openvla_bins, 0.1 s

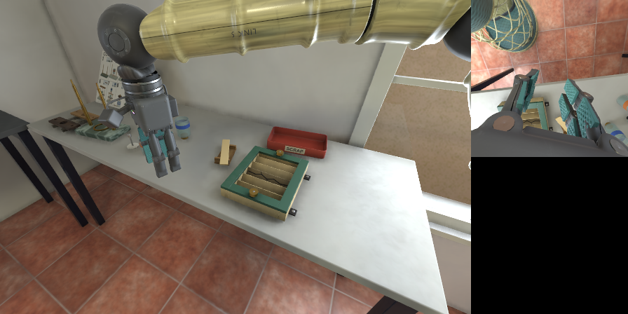R -159 5 460, 0 81 59, -61 -47 64, 50. Base. Camera 498, 0 -81 -59

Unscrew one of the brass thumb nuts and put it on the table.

136 129 132 128 161 152 114 128 128 128
